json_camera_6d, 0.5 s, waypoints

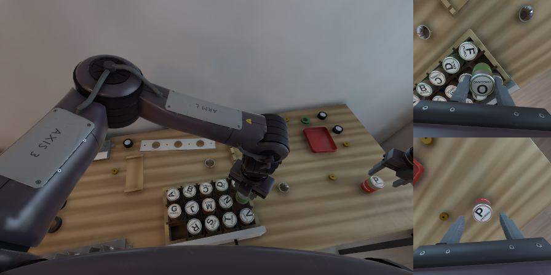R 622 141 683, 0 57 82, 82 47 -33, 66. L 120 165 604, 0 58 82, 82 46 -33, 44. Base. Head 0 55. Camera 748, 0 -57 -82
{"right": {"position": [0.622, 0.141, 0.683], "rotation": [0.570, -0.673, 0.471, 0.821, 0.466, -0.328], "gripper": 0.066}, "left": {"position": [0.120, 0.165, 0.604], "rotation": [0.568, -0.675, 0.471, 0.823, 0.462, -0.330], "gripper": 0.044}, "base": [0.000, 0.000, 0.000], "head": [-0.003, 0.958]}

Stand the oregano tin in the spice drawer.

{"right": {"position": [0.622, 0.159, 0.706], "rotation": [0.570, -0.674, 0.470, 0.821, 0.466, -0.329], "gripper": 0.066}, "left": {"position": [0.121, 0.196, 0.649], "rotation": [0.568, -0.674, 0.471, 0.823, 0.463, -0.330], "gripper": 0.035}, "base": [0.000, 0.000, 0.000], "head": [-0.004, 0.956]}
